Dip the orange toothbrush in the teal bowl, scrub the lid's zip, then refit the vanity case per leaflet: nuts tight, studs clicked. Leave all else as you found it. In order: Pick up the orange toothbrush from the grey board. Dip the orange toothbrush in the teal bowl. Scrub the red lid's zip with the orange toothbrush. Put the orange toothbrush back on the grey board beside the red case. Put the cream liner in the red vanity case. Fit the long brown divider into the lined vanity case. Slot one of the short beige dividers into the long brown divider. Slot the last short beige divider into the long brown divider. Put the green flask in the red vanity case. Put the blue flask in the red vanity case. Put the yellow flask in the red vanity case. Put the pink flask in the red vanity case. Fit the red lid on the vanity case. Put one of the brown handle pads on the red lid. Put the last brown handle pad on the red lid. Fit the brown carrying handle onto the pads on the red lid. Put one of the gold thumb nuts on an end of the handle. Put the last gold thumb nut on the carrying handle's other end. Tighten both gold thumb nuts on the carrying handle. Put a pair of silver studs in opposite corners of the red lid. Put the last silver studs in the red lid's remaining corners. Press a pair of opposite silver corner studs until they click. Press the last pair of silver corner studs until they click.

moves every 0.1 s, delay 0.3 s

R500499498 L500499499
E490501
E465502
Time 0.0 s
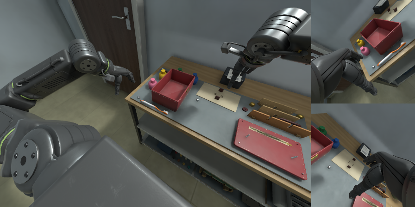C551 R574567334500600500557500582080t513490603i518589604m503590605r489590602l476588586e596514247 L467584342500600500443500418080t513510603i518411604m503410605r489410602l476412586e390565291 E535550

E432504
E403505
E391506
E398506
E425504
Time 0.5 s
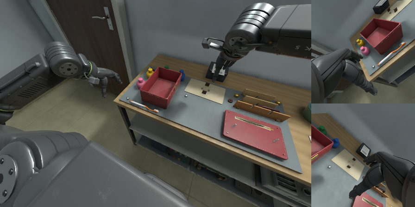C552 R555566344500600500543500590080t513490603i518589604m503590605r489590602l476588586e592513263 L448584335500600500457500410080t513510603i518411604m503410605r489410602l476412586e382565271 E525551

hold
hold
hold
hold
hold
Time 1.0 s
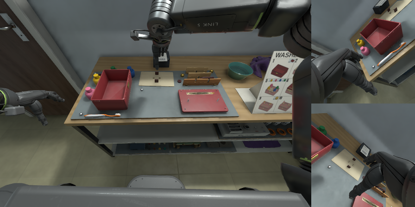C553 R501566357500600500501500600080t513490603i518589604m503590605r489590602l476588586e569513298 L409584304500600500499500400080t513510603i518411604m503410605r489410602l476412586e375565218 E501552

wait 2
L502499500
L503499503500502499500
L505499509500505498500e498502512
L507499516500509497500e497504519
R501500500 L510498523500512497500e496504528
L510496528500514497500e496500533
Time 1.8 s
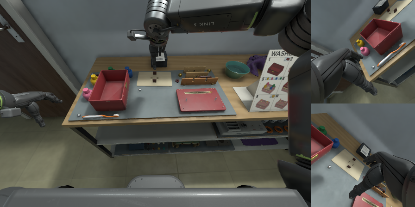C553 R500566357500600500500500600080t513490603i518589604m503590605r489590602l476588586e568513299 L408584303501600500499500400080t513510603i518411604m503410605r489410602l476412586e375564217 E500552

L509493532501515498500e496495535
L506491532501515500500e496489533
L501489531502514501500e497484530
L497488527501511503500e497482524
L493487522502508503500e499482519
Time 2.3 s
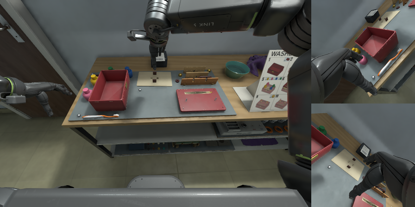C553 R500566357500600500500500600080t513490603i518589604m503590605r489590602l476588586e568513299 L412583314505600498481499402080t513510603i518411604m503410605r489410602l476412586e373565228 E500552

L491488517502505503500e499484512
L492491511502503503500e500487508
L495495505501502502500
hold
hold
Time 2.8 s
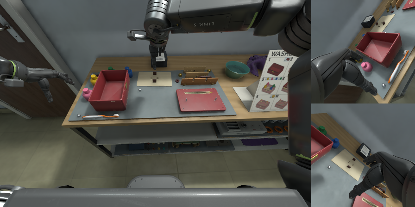C553 R500566357500600500500500600080t513490603i518589604m503590605r489590602l476588586e568513299 L410578325501600499467500406080t513510603i518411604m503410605r489410602l476412586e372558238 E500552

hold
L501499499
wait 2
Ri501500500r500491501l500498501
Rm501500500r500464495l502480506
Ri502500500m502500500r502446473l505455497
Rr502455456l506448474
Rl504466460
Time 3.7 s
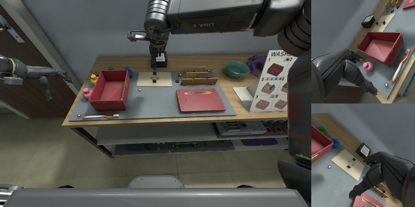C553 R500567357500600500500500600080t513490603i518589604m503590605r489588602l476587586e568513299 L408578326500600500466500406080t513510603i518411604m503410605r489410602l476412586e372556239 E500552

Rr501496480l502488467
Rl500499487
Rr500501496l500500496
Rl500501498 B501501504
Rr500501497l500501498 B505502515
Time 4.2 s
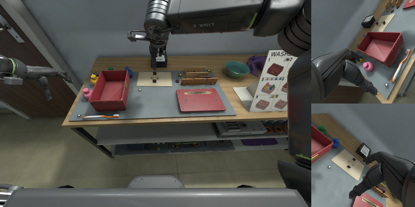C553 R500566357500600500500500600080t513489603i520589604m505590605r491533560l482532555e568513299 L408578326500600500466500406080t513510603i518411604m503410605r489410602l476412586e372556239 E500552

B511505530
B516508545
B519510557
B522511565
B523512570
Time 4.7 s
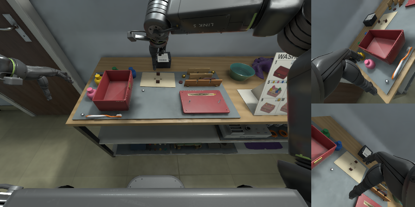C553 R500566357500600500500500600080t513489603i520589604m505590605r492534556l482533550e567513300 L408577326500600500466500406080t513510603i518411604m503410605r489410602l476412586e371556240 E500552

B524513572
R501499498 B523513570
B522511565
B519509556
B515508545
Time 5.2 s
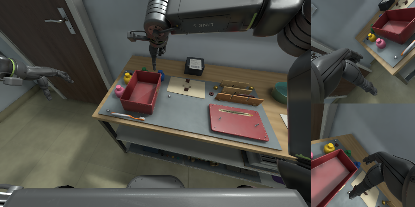C553 R500567357500600500500500600080t513489603i520589604m505590605r492534556l482533550e568513299 L408578326500600500466500406080t513510603i518411604m503410605r489410602l476412586e372557239 E500552

B510505531
B505502515
hold
hold
hold
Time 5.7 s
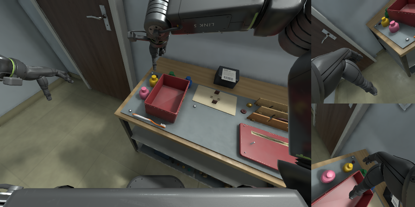C553 R500567356500600500500500600080t513489603i520589604m505590605r492534556l482533550e569513298 L409578326500600500466500406080t513510603i518411604m503410605r489410602l476412586e373557238 E500552

hold
hold
R501500499 L501500499
Re500497502 Le500497500
Re499493503 Le500496499
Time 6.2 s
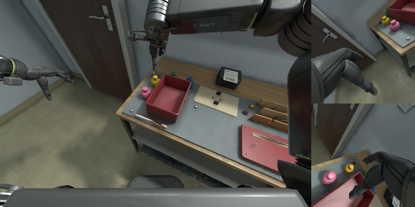C553 R500566357500600500500500600080t513489603i520589604m505590605r492534556l482533550e568513299 L408578326500600500466500406080t513510603i518411604m503410605r489410602l476412586e372556239 E500552

Re499490504 Le501493498
Re499488505 Le501492497
Re499488505 Le501491497
Re499489505 Le501491497
Re499491504 L501498499e501492498
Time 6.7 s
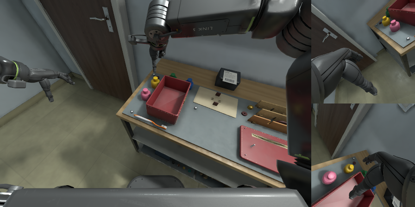C553 R500570357500600500500500600080t513489603i520589604m505590605r492534556l482533550e568514299 L408581326500600500466500406080t513510603i518411604m503410605r489410602l476412586e372559239 E500552

R501498499 Le500493498
hold
R501499499
hold
hold
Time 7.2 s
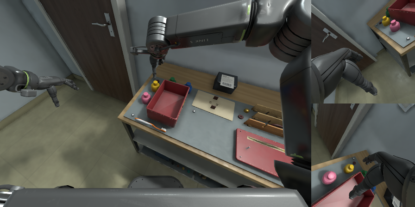C553 R500577357500600500500500600080t513489603i520589604m505590605r492534556l482533550e568517301 L408588326500600500466500406080t513510603i518411604m503410605r489410602l476412586e373563238 E500552

R501500498 L501499498
R498501495498501503500
R492504490494502507500e500502501
R485508483489503513500e499503502
R477511475484505518500e499504502
R470512466479508524500e500506503
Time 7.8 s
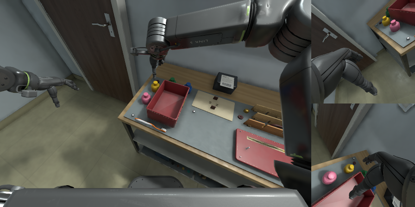C553 R500578356500600499500501600080t513489603i520589604m505590605r492534556l482533550e568517301 L409589326500600500466500406080t513510603i518411604m503410605r489410602l476412586e373563237 E500552

R462509459473512529500e501507503
R456503453467516534500e501508504
R451495450461521537500e501510504
R449486450455526540500e502512505
R448476454449531541500e502513505
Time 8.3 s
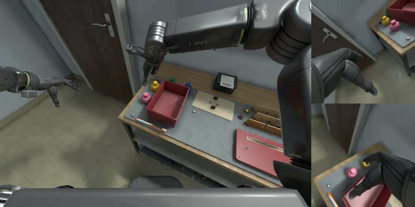C553 R488582345472593477505525597080t513489603i520589604m505590605r492534556l482533550e568519302 L409589326500600500466500406080t513510603i518411604m503410605r489410602l476412586e373563237 E500552

R450465462443536541500e503513505
R455458474437540539500e502516506 L501499499
R462456488432544536500e503517506
R471459503428547532500e503518506
R481467517424549528500e503517505
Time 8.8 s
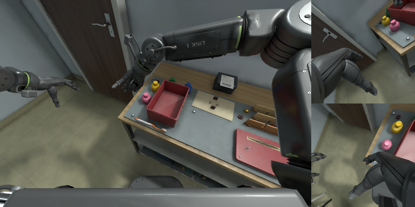C553 R465574324418536456505582556080t513489603i520589604m505590605r492534555l482533550e569522303 L409589326500600500466500406080t513510603i518411604m503410605r489410602l476412586e373563237 E500552

R491480526421550524500e503518505
R501496532419550520500e503518505
R509514531419549515500e502518505
R516530525419548510500e503516504
R521543514421546505500e501517504
